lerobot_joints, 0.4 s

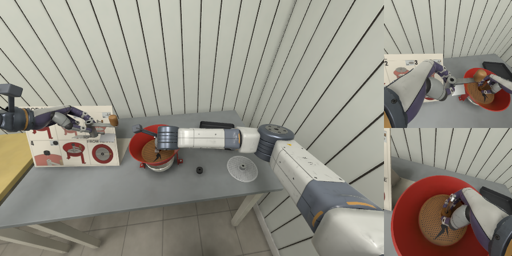R joints 72 15 -86 100 32 -78 107, 560 90 911, 8 38 -92, 98 -20 0, 20, tips 15 27 124, 24 62 125, 6 63 125, -10 40 59, -21 40 53. L joints 49 78 -37 110 95 -53 44, 541 300 1075, 5 -64 -77, -100 -8 0, 16, tips 15 -31 124, 23 -62 126, 7 -63 125, -10 -43 56, -22 -42 50. Torso joints 679. Base. Camera 133 -10 1397, 74 -9 -67, -13 -99 0
{"right_j1.pos": 71.9, "right_j2.pos": 14.8, "right_j3.pos": -85.6, "right_j4.pos": 100.0, "right_j5.pos": 32.5, "right_j6.pos": -77.7, "right_j7.pos": 107.2, "right_grip.pos": 21, "right_thumb_x.pos": 15.2, "right_thumb_y.pos": 27.3, "right_thumb_z.pos": 124.0, "right_index_x.pos": 23.9, "right_index_y.pos": 61.9, "right_index_z.pos": 125.4, "right_middle_x.pos": 6.4, "right_middle_y.pos": 63.5, "right_middle_z.pos": 125.0, "right_ring_x.pos": -9.7, "right_ring_y.pos": 39.8, "right_ring_z.pos": 59.1, "right_little_x.pos": -21.0, "right_little_y.pos": 39.5, "right_little_z.pos": 53.3, "left_j1.pos": 48.6, "left_j2.pos": 78.1, "left_j3.pos": -36.8, "left_j4.pos": 110.0, "left_j5.pos": 95.0, "left_j6.pos": -52.6, "left_j7.pos": 44.4, "left_grip.pos": 17, "left_thumb_x.pos": 15.4, "left_thumb_y.pos": -30.8, "left_thumb_z.pos": 124.0, "left_index_x.pos": 23.4, "left_index_y.pos": -61.7, "left_index_z.pos": 125.5, "left_middle_x.pos": 6.9, "left_middle_y.pos": -62.6, "left_middle_z.pos": 124.5, "left_ring_x.pos": -10.1, "left_ring_y.pos": -42.7, "left_ring_z.pos": 55.8, "left_little_x.pos": -22.0, "left_little_y.pos": -42.1, "left_little_z.pos": 50.5, "t1.pos": 678.5, "forward.pos": 0.0, "left.pos": 0.0, "turn_left.pos": 0.0}

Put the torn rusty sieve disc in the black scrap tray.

{"right_j1.pos": 72.3, "right_j2.pos": 14.8, "right_j3.pos": -85.3, "right_j4.pos": 100.3, "right_j5.pos": 33.0, "right_j6.pos": -78.1, "right_j7.pos": 107.0, "right_grip.pos": 5, "right_thumb_x.pos": 17.1, "right_thumb_y.pos": 45.4, "right_thumb_z.pos": 119.1, "right_index_x.pos": 22.0, "right_index_y.pos": 51.5, "right_index_z.pos": 122.4, "right_middle_x.pos": 6.2, "right_middle_y.pos": 55.4, "right_middle_z.pos": 122.0, "right_ring_x.pos": -9.7, "right_ring_y.pos": 40.8, "right_ring_z.pos": 57.1, "right_little_x.pos": -21.2, "right_little_y.pos": 40.8, "right_little_z.pos": 51.4, "left_j1.pos": 48.5, "left_j2.pos": 78.2, "left_j3.pos": -36.7, "left_j4.pos": 110.1, "left_j5.pos": 95.2, "left_j6.pos": -52.5, "left_j7.pos": 44.4, "left_grip.pos": 1, "left_thumb_x.pos": 19.3, "left_thumb_y.pos": -57.8, "left_thumb_z.pos": 113.1, "left_index_x.pos": 21.0, "left_index_y.pos": -46.1, "left_index_z.pos": 119.7, "left_middle_x.pos": 6.0, "left_middle_y.pos": -50.4, "left_middle_z.pos": 119.5, "left_ring_x.pos": -10.6, "left_ring_y.pos": -42.3, "left_ring_z.pos": 56.6, "left_little_x.pos": -21.6, "left_little_y.pos": -42.1, "left_little_z.pos": 50.3, "t1.pos": 678.6, "forward.pos": 0.0, "left.pos": 0.1, "turn_left.pos": 0.0}
